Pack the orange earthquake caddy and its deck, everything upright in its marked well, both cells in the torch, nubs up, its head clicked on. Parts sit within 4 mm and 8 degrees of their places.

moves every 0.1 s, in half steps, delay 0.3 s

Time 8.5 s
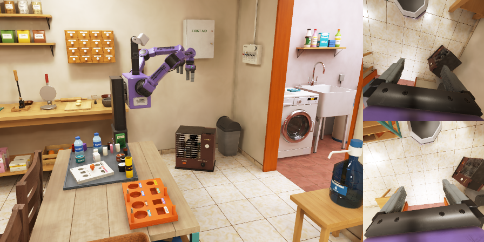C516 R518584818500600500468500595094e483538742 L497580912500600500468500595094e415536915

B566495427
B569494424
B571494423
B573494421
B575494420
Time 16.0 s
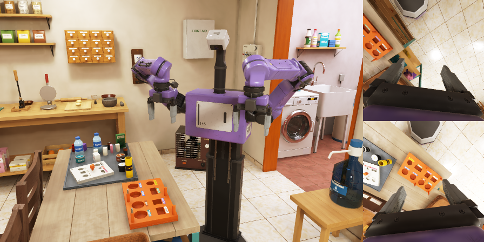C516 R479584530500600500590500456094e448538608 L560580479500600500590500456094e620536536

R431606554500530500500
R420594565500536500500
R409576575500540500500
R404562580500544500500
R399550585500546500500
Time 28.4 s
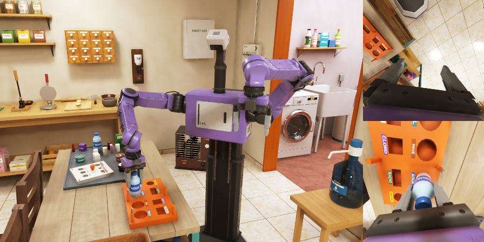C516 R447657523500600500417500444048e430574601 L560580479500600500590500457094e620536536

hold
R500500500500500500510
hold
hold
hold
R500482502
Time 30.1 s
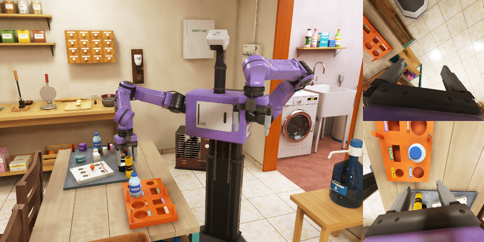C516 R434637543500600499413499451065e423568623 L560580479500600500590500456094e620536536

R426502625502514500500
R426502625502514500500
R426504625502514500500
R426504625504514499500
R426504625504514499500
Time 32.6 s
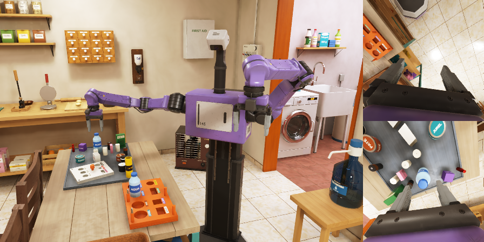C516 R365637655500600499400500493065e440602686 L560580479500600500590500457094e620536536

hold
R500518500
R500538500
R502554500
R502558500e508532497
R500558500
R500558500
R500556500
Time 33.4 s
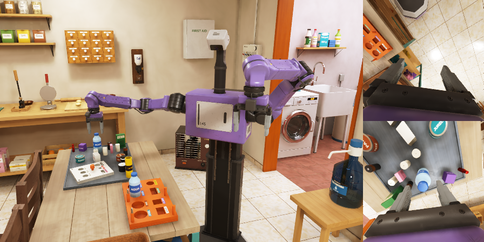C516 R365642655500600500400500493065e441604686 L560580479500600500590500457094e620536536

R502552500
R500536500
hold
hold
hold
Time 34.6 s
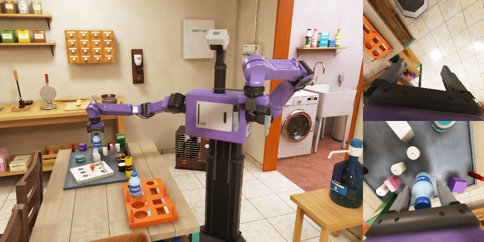C516 R365657655500600500400500493065e443611685 L560580479500600500590500457094e620536536

R500498500500500500497
hold
R500500500500500500497
R502500500
R502500500500500500497
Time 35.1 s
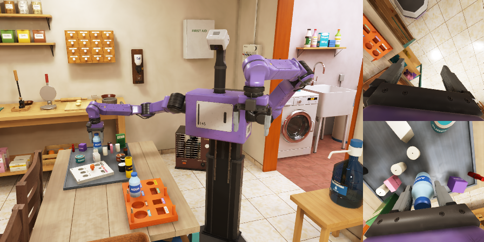C516 R365657655500600500400500493056e443611685 L560580479500600500590500457094e620536536

hold
R500500500500500500497
hold
R500482498500500500497
R501450496
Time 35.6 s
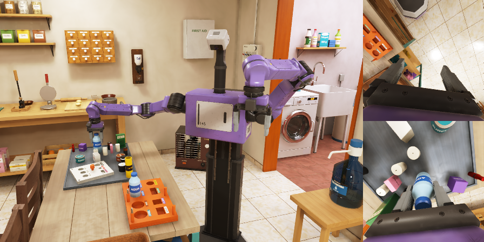C516 R365657655500600500400500493050e443611685 L560580479500600500590500457094e620536536

R510416485
R525392464500500500497
R540392440
R555404418
R563424402
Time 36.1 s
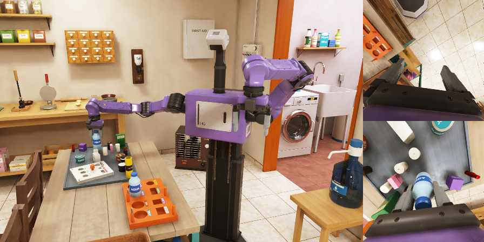C516 R366651654500600500400500493048e442609686 L560580479500600500590500457094e620536536

R570442392
R575458387
R577468382
R579476382
R580482380
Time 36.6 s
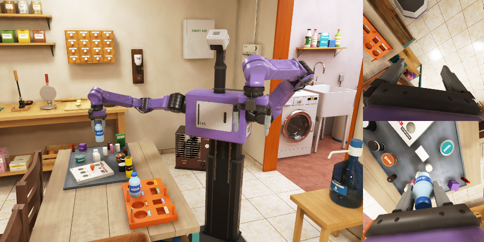C516 R377632638500600500400500493048e440603686 L560580479500600500590500457094e620536536

R581486382e463496455
R580490380
R578494380
R578496380
R578498380
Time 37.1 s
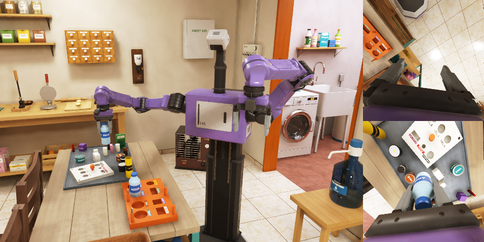C516 R393627613500600500400500493048e435601680 L560580479500600500590500457094e620536536

R580498380
R581498382
R579498382
R579500382
R578502380
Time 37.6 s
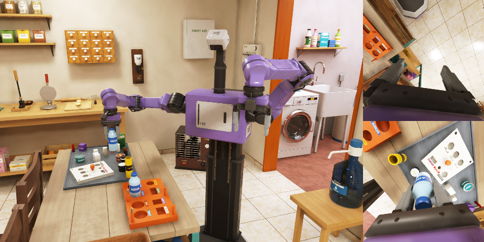C516 R410626588500600500400500492048e426594667 L560580479500600500590500457094e620536536

R578510380
R579522382
R574544389
R567566398
R553586418
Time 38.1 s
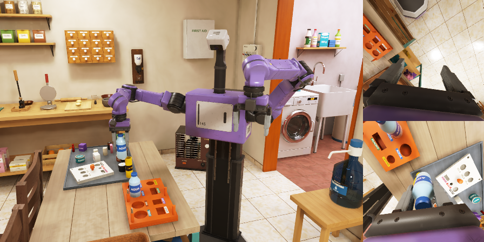C516 R426627563500600501400500493048e421574647 L560580479500600500590500456094e620536536

R539598442
R523592464
R512574482e498532472
R505548493
hold
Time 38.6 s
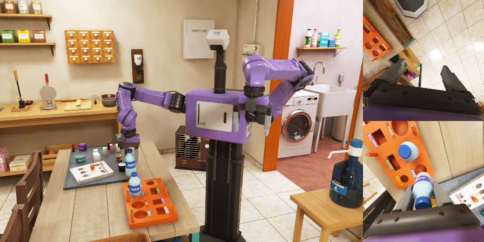C516 R440641543500600501400500493048e423570624 L560580479500600500590500457094e620536536

hold
hold
hold
hold
hold
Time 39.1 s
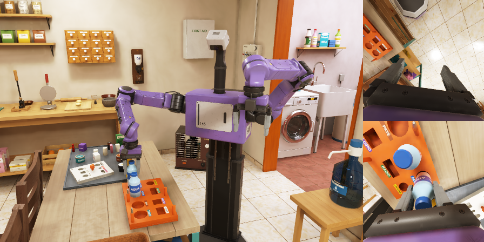C516 R441651541500600500400500493048e422575620 L560580479500600500590500457094e620536536

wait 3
R500504500
R500510500
R500518502
R500520502
R500524502
R500526500
R500520500
hold
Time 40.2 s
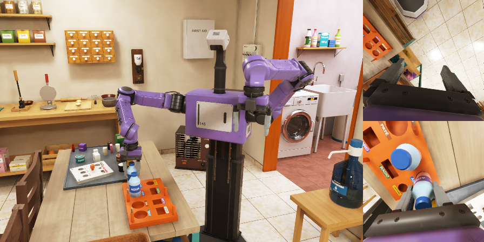C516 R441654541500600500400500493048e422576620 L560580479500600500590500457094e620536536

hold
hold
hold
R500500500500500500510
hold
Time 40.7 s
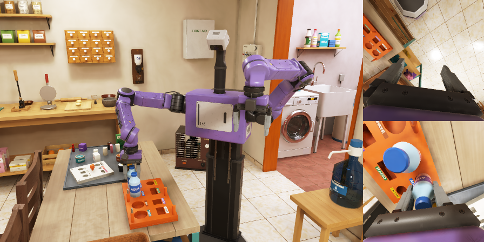C516 R441658541500600500400500493048e422577619 L560580479500600500590500457094e620536536

hold
hold
R500482500
R500450500
R500414502
R499384506500502500500
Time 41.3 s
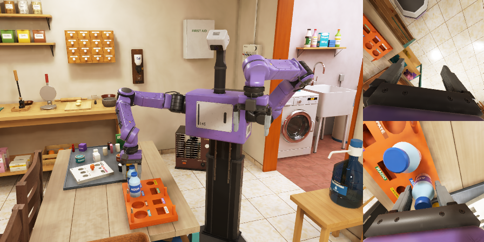C516 R441658541500600500400500493058e422577619 L560580479500600500590500457094e620536536

R489378522500506500500
R474388546500512500500
R456416577500520500497
R441452601502526500500
R433480618502530500497
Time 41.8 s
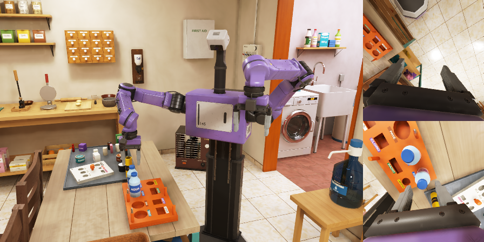C516 R440638543500600499400500494058e423571623 L560580479500600500590500457094e620536536

R434496624502532500497
R438500626502534500497
R443502627502534502497
R445502629502534502497
R447504630502532500497e541608595
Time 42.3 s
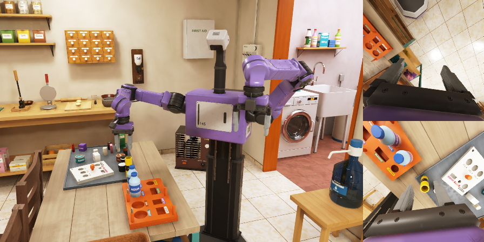C516 R428629565500600498401500514051e421575647 L560580479500600500590500456094e620536536

R449502630504532499497e550596588
R450502634504534499496e560576585
R452502636504534501500
R456502637502534500500
R460502639504534499500
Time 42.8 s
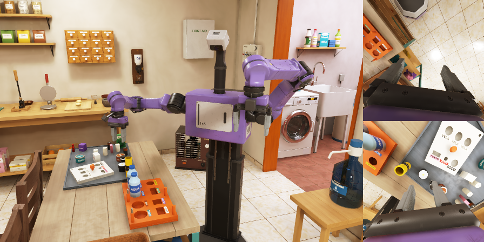C516 R416629592500600499407501537042e428598670 L560580479500600500590500457094e620536536

R462500638504534499500e575506577
R465500640504534501500e579494574
R467500640502534502500e580482570
R471500641502534502500
R473502641502534500500
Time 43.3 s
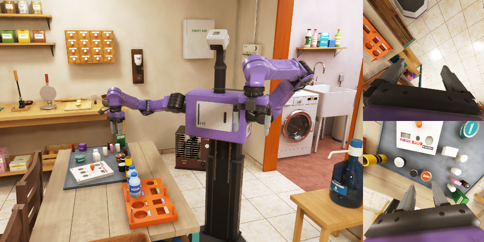C516 R407629620501600499419501559042e443607687 L560580479500600500590500457094e620536536

R477506642502534500500
R479512642504532499500
R484524635504530499500
R487538625502528502500
R492548600502524500500
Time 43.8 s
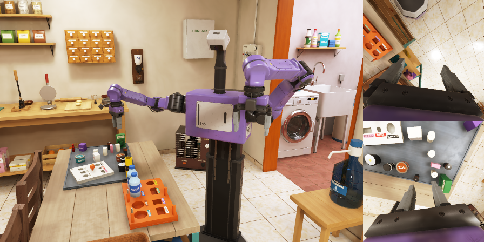C516 R401630649500600499436501577042e459605699 L560580479500600500590500457094e620536536

R495552567
R499542534502508500500
R500526512
hold
hold
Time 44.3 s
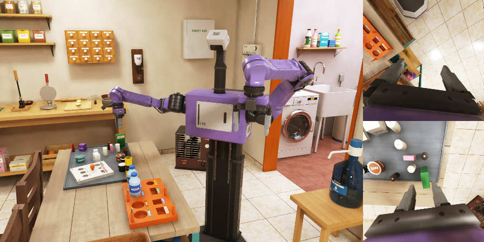C516 R398637670501600499449501586042e471608703 L560580479500600500590500456094e620536536

hold
hold
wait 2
R500518502e506502501
R500536502e514450516
R500550502500502500500e517410524
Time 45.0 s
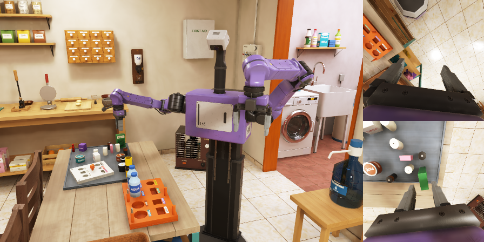C516 R398641672500600500451500587042e472610703 L560580479500600500590500457094e620536536

R500554500e515406522
R502554500e510446511
R500550498e505482503
R500534500
hold
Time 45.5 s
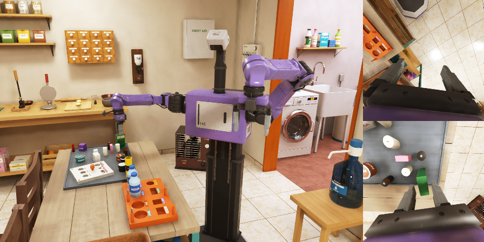C516 R398649672501600501451500587042e474599706 L560580479500600500590500457094e620536536

hold
hold
hold
hold
hold
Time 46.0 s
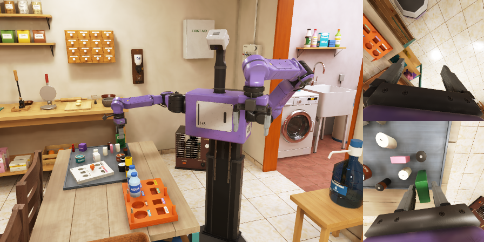C516 R398654672500600500451500587042e475597707 L560580479500600500590500457094e620536536

R500500500500502500495
hold
R500500500500500500495
hold
R500500500500500500495
hold
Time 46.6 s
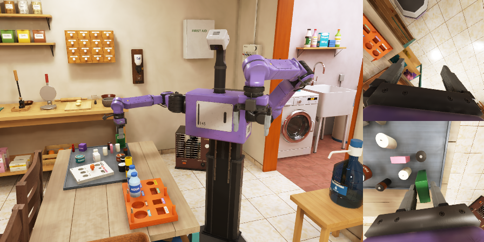C516 R398654672500600500452500588032e475597707 L560580479500600500590500457094e620536536

R500500500500500500495
hold
R500482498
R499450496
R500416486500496500495
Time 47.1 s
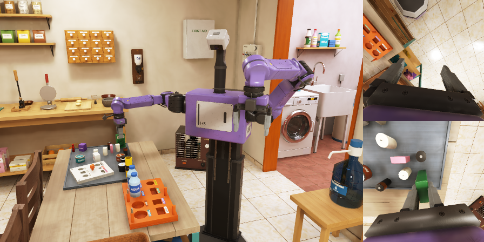C516 R398654672500600500452500588026e475597707 L560580479500600500590500457094e620536536

R502392467500492500500
R504388441500486500500
R507396416500482500500
R508412398500476500500
R510428384500472500500
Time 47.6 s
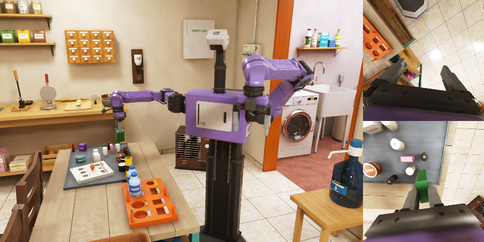C516 R398641669500600500449500586026e474592707 L560580479500600500590500457094e620536536

R513444375500470500500
R519456370500470500500
R524466367498468500500
R528474367498468500500
R532482366498466500500
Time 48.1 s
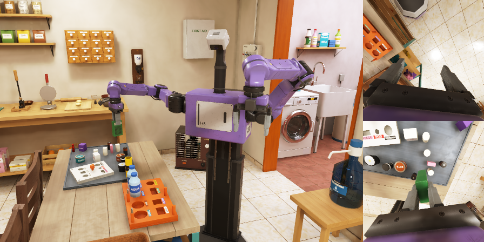C516 R400625649500600501436499577026e463585703 L560580479500600500590500457094e620536536

R536486366500466500500
R540490367500466500500
R545494369500466500500
R549498370500466498500
R551500372500466498500
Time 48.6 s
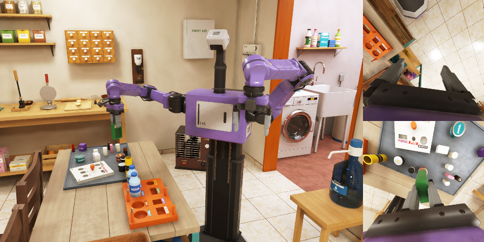C516 R407619618500600501418499557026e445584692 L560580479500600500590500457094e620536536

R555500373499466496500
R560498375499466496500
R564498376501466496500
R568498378502466498500
R573500381502466498500e464514368
